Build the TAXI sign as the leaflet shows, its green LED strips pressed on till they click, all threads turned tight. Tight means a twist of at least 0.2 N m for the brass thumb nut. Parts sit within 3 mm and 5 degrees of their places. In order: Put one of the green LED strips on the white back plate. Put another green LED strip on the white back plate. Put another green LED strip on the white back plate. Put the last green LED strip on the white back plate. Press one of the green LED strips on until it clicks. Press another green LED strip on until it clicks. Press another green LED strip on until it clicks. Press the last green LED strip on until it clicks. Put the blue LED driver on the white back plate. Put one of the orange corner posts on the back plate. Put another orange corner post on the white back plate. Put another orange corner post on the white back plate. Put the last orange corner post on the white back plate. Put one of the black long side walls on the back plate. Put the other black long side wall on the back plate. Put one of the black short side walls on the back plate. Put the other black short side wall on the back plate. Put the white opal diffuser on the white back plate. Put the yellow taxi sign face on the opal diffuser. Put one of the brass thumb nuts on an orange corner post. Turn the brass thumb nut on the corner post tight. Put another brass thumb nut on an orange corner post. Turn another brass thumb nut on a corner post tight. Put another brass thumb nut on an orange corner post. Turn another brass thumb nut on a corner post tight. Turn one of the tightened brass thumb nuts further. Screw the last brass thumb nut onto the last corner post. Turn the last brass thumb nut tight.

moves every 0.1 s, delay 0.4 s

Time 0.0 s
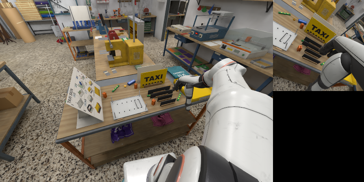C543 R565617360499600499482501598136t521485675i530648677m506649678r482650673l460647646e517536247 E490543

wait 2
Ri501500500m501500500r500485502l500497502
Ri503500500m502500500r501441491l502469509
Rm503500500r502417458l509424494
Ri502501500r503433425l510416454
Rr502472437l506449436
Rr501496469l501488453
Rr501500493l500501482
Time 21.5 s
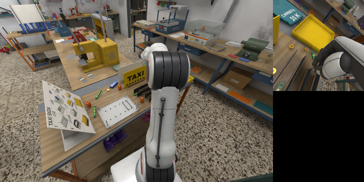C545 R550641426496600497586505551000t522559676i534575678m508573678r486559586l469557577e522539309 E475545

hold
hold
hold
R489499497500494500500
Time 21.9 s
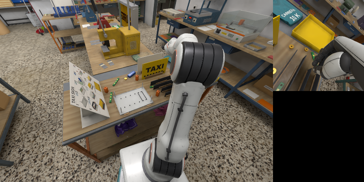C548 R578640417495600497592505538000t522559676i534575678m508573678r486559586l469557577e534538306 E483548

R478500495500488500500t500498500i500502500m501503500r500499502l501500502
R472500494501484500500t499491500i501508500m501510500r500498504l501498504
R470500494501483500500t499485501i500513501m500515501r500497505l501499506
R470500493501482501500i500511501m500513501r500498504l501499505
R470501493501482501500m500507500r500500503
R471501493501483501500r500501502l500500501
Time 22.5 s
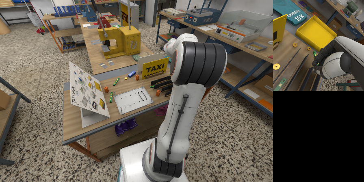C548 R574640416496600497589506546000t522559676i534575678m509573678r486558586l469557578e533537303 E483548

R470500494500482501500r500501502
R471500494500482501500
R472501494501482501500
R471501493501482501500
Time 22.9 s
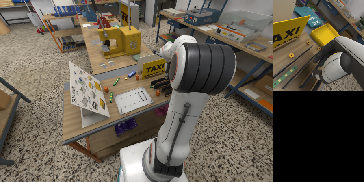C548 R561641414496600497573505568022t521545677i534588679m509589678r486556592l470555584e530534295 E483548

R472500494500482501500
R471500494500482502500
R471501494501482502500
R471500494501482501500
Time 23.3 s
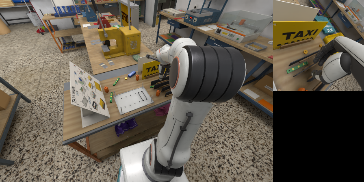C548 R548641411497600496552505586024t521544677i534589679m509589678r486557594l469555585e529533289 E483548

R471501494500482501500
R470501494500482502500
R470501494500482502500
R469500494501482501500
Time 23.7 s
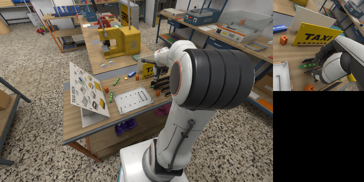C548 R535642409498600496527504596024t521544677i534589679m509589678r486557594l469555585e528532284 E483548

R469501494501482501500
R469501493500482502500
R469501494500482502500
R468500494500482502500
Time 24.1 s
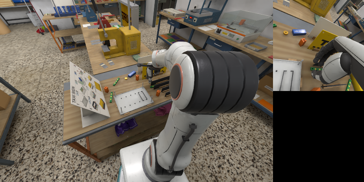C548 R522642406499600496499504600024t521544677i534589679m509589678r486557594l469555585e527532283 E483548

R468500494500482502500
R469500494500482502500
R470501494500482502500
R470501494500482502500
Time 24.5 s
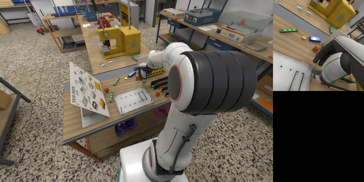C548 R509643404500600496472504596024t521544677i534589679m509589678r486557594l469555585e527532283 E483548

R470500494500482501500
R471500494500483501500
R471501494500483502500
R471501494500482502500
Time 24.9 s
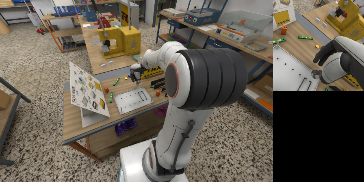C548 R495644401500600496447503585024t521544677i534589679m509589678r486557594l469555585e526532286 E483548

R472501494500482502500
R471500495500481502500
R471501494500482501500
R471501494500482501500
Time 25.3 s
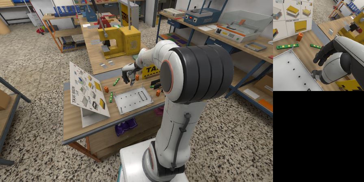C548 R482644398501600497426503567024t521544677i534589679m509589678r486557594l469555585e524533290 E483548

R471500494500482501500
R471500494500482501500
R471501494500482501500
R471504494500482501500
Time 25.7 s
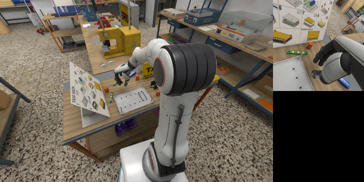C548 R470645396501600498410502544024t521544677i534589679m509589678r486557594l469555585e521535297 E483548

R472508494500483502500
R476516495500484501500
R481524495500485501500
R488529497500489501500
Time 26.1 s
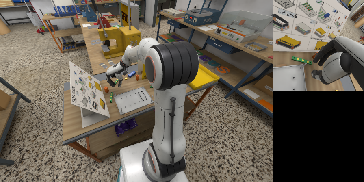C548 R457645394502600498402502518024t521544677i534589679m509589678r486557594l469555585e517538304 E483548

R494531498500492501500
R499527498500494501500
R501523499500496501500
R501512500
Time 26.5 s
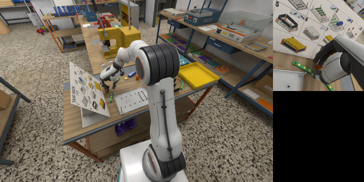C548 R446653391501600499400501492024t521544677i534589679m509589678r486557594l469555585e511543313 E483548

hold
hold
hold
R502506499
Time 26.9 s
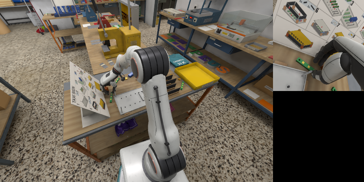C548 R444665391501600499402501482024t521544677i534589679m509589678r486557594l469555585e508548320 E483548

R503513499
R502513499
R501508499
R501504499
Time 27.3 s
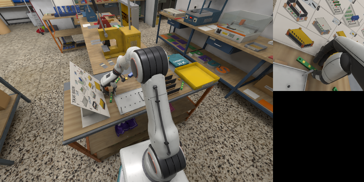C548 R444666391500600499402500482024t521544677i534589679m509589678r486557594l469555585e508548320 E483548

hold
hold
R501500500t500499499
Ri499501499
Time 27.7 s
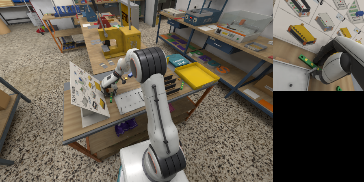C548 R444671391500600499402500483024t521544677i534589679m509589678r486557594l469555585e508550322 E483548

R501499499t500505500i500493500m500495500
Rt500504500i500495500
Rt500504500i500494500m500495500
Rt500504500i500496499m500495500
Rt500499500i500498499m500495500
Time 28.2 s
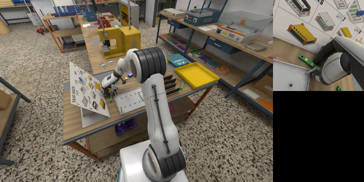C548 R444671391500600499402500482024t521544676i534589678m509589678r486557594l469555585e507550322 E483548

Rm500495500
Rt501506498i499496499m500498499r500500499
Rt502518495i498492498m499495497r500501497l501501497
Rt503527491i497488496m499491495r500500496l501501496
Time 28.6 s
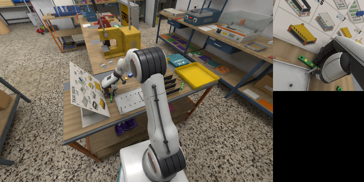C548 R445671391500600499402500483013t521548677i534583678m509582678r486557594l469555585e508550322 E483548

Rt503528490i497487495m499489494r500500496
Rt503526491i498486495m499488494r500500496l501501496
Rr500500496
Rr500501496l501501497
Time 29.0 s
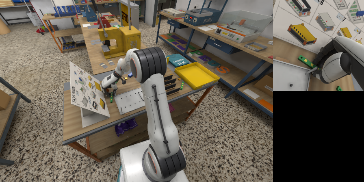C548 R445671391500600499402500482011t521549676i534582678m509581678r486557592l470556583e508550322 E483548

Rr500501496l500501497
hold
Rr499501496l500501497
hold
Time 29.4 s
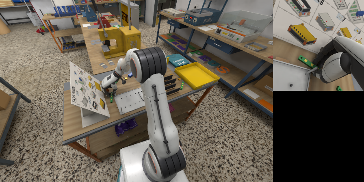C548 R445671391500600499402500483009t521550676i534581678m509580678r486557587l470557578e508550322 E483548

R500500499r499501497l500501497
hold
Rr500502499
hold
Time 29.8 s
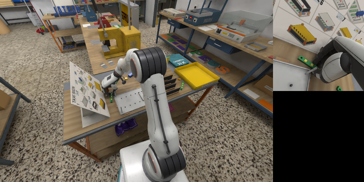C548 R445671391500600499402500483009t521550676i534581678m509580678r486558582l470559574e508550322 E483548

hold
R501488500r500502499
R501474500
R501460499
R502455498t502514495m500494498
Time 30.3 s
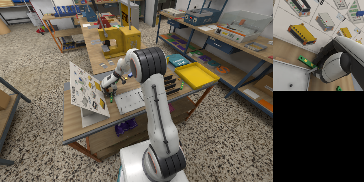C548 R444671391501600499402500483009t521550676i534581678m509580678r486560580l469559572e507550322 E483548

R510455499500498500500
R521460499500497500500t500493504i501501502m501502503r500496515l501496513
R534479498500495499500t499494504m500500503
R544498497499493498500t499497503i500499502
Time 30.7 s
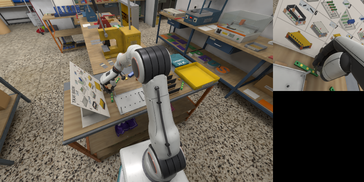C548 R444659391500600499402500483000t522562673i533575676m508574674r486561579l469559572e509547318 E483548

R536507498499495498500t500499500i499500500m500501500
R517504499499498499500t501512496i498494498m500494497r500500498l500501498
Rt502522492i498489496m499489495r500500496l501500496
Rt503525490i498488495m499488494r500500496l501501496
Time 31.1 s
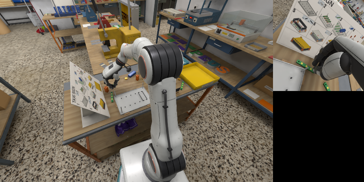C548 R455646391501600501403501476000t521557676i534576678m509574678r486557593l470555584e514542312 E483548

R496499499500500501500t502520492i498491496m499491495
R486497500500501502500t501507496i499500498m500500498r500500501l501500501
R475498501500502501500t500490500i501512501m500513501r500500503l500500502
R465501502499503502500t499481502i501517502m500517502l500500503
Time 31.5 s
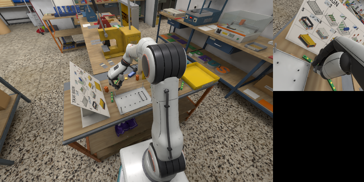C548 R462647390501600500404501473000t522561675i533573678m508572677r486557591l470556582e516542312 E483548

R466508501499503502500t499482502i501513501r500500503l500500502
R479519500500502502500i500506500l500499502
R490527499
R498531499t501500500i499500500m500500499
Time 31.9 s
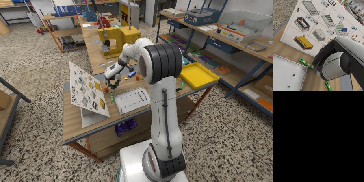C548 R454647391500600499403499476001t522557675i534580677m509580677r486557592l470556582e514543313 E483548

R500529500
R501524500
R501517499
R501508499
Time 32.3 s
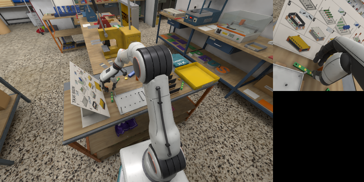C548 R445656391498600498403498478025t521543676i534590678m509589678r486557594l470555585e510546317 E483548

hold
hold
hold
R501506499500501500500
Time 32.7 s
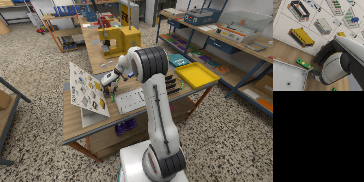C548 R445666391498600498403497478025t522544676i534590678m509589678r486557594l470555585e509549321 E483548

R502512499
R501513500
R501508500
R501504499
hold
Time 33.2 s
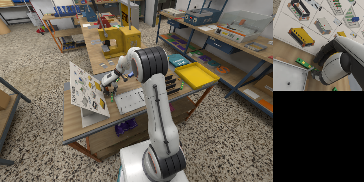C548 R445667391498600498402497478025t522544676i534590678m509589678r486557594l470555585e508550322 E483548

Rt499500501
hold
Rt499499501
R501502499
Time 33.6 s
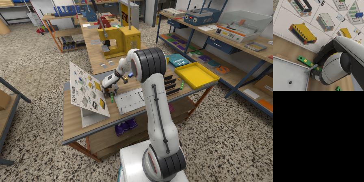C548 R445671392498600498402497479024t522544676i534590678m509589678r486557594l470555585e508551324 E483548

R501501499t499502500i500497500m500498500
Rt499505500i500495500m500496500
Ri500495500
Rt499506499i500495500m500496500
Rt499507499i500495500m500496500
Ri500495500m500496500
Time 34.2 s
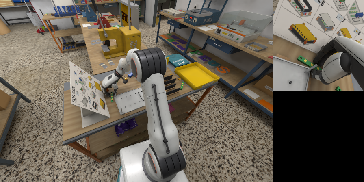C548 R445671392498600498402498479022t522545677i534588678m509588678r486557594l470555585e508551323 E483548

Rt500502499i500500499m500496500
Ri500500499m500499500
Rt501513496i499494498m500497498r500500498l500500498
Rt502524493i498489497m500493496r500500496l501500496
